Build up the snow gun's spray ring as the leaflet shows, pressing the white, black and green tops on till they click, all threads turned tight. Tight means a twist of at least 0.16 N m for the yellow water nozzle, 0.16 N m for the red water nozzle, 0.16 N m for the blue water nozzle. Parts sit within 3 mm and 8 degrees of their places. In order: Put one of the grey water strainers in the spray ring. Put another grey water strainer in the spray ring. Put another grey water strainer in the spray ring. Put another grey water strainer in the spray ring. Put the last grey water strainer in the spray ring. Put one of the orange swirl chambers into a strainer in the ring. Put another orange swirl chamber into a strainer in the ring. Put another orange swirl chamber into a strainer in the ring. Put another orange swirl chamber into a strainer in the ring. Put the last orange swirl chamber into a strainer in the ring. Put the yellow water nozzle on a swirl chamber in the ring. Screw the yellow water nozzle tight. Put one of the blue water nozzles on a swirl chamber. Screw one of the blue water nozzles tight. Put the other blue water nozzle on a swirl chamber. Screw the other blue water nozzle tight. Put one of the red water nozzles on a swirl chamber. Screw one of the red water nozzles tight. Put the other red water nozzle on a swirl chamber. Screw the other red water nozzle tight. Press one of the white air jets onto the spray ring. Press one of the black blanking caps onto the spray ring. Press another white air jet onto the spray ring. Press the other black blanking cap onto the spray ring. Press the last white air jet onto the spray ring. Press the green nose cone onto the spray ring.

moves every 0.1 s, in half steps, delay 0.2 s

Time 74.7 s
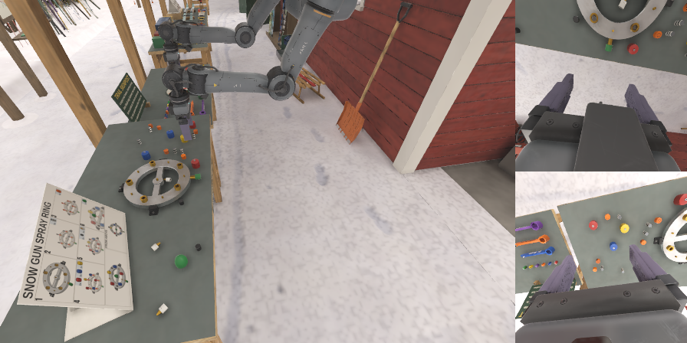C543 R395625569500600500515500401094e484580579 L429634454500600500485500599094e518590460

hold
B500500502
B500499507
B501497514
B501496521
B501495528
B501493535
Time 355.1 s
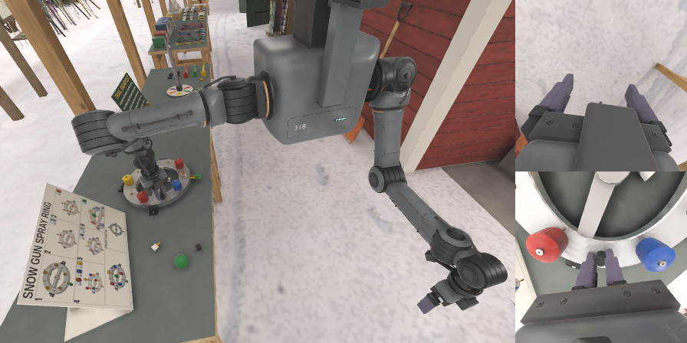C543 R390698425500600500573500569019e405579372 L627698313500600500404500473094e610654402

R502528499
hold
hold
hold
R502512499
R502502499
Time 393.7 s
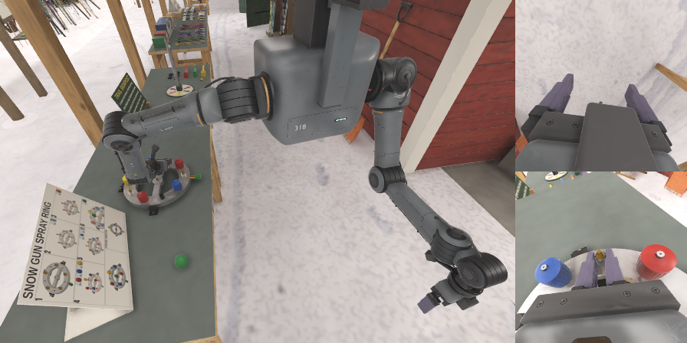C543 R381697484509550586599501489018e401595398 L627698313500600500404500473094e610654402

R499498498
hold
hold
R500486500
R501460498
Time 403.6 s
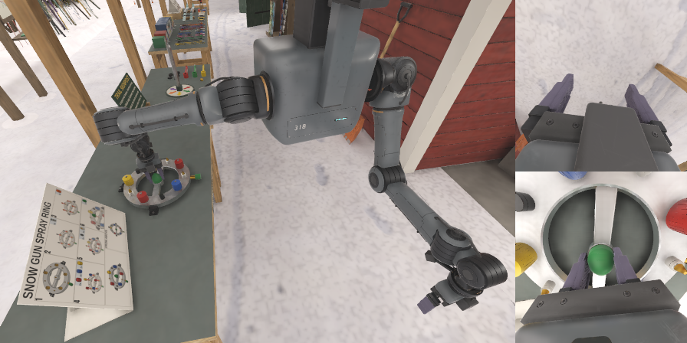C543 R376699453500600500592499540043e400589396 L627699313500600500404500473094e610654402

hold
R500514500
R500504500
R500498500
R500496500
hold
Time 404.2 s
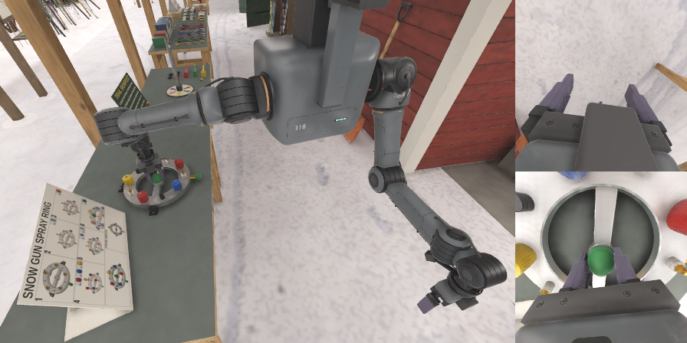C543 R376700453500600500592500540043e400589396 L627699313500600500404500473094e610654402

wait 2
R500496500500500500540
R500496500500500500540
R500496500501500502540
R500496500500500500540
R500500500498500501533
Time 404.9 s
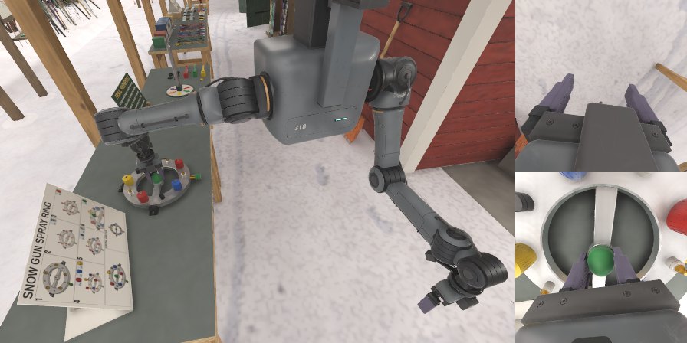C543 R376699453500600500592500540054e400589396 L627698313500600500404500473094e610654402

hold
R500500500500500500500
hold
hold
hold
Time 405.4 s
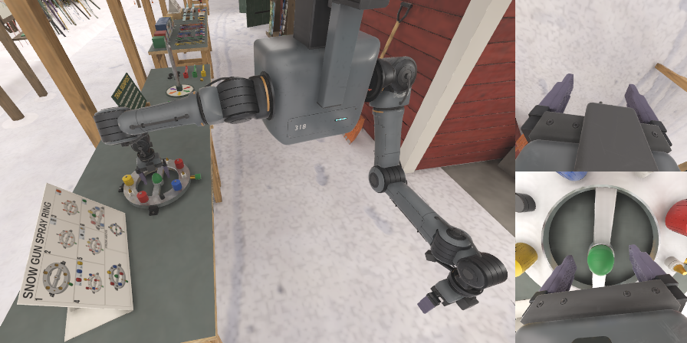C543 R376699453500600500592500540094e400589396 L627698313500600500404500473094e610654402

R500490500
R500468500
R498444501
R500424500
R500412500
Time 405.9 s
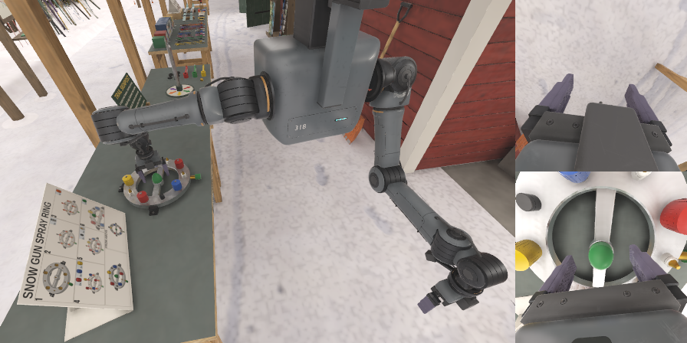C543 R376692453500600500592500540094e400586394 L627698313500600500404500473094e610654402

R500406500
R500408500
R500418500
R500434500
R500450500
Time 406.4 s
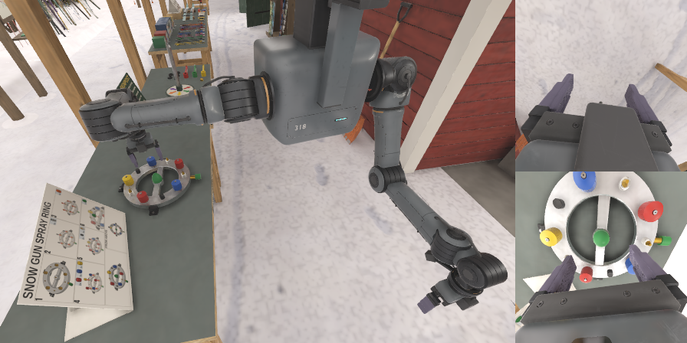C543 R376670453500600500592500540094e400580388 L627698313500600500404500473094e610654402

R500468500
R500486500
hold
hold
hold
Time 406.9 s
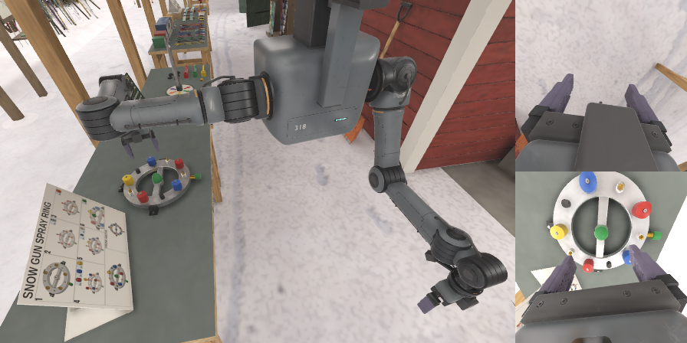C543 R376660453500600500592500540094e401577387 L627698313500600500404500473094e610654402

hold
hold
hold
hold
hold
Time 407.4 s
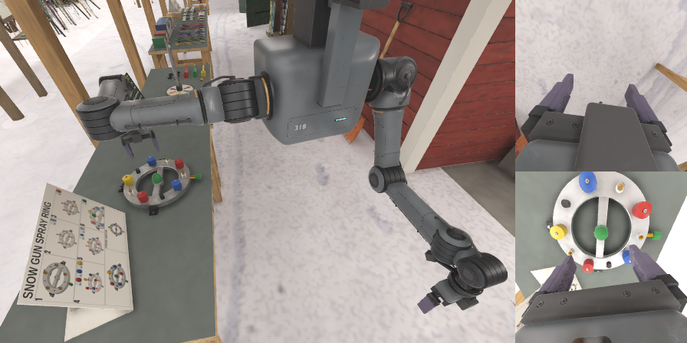C543 R376660453500600500592500540094e401577387 L627698313500600500404500473094e610654402

hold
hold
hold
hold
hold
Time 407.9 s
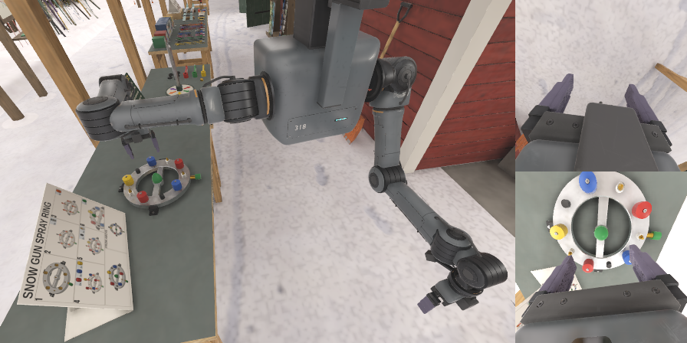C543 R376660453500600500592500540094e401577387 L627698313500600500404500473094e610654402

done
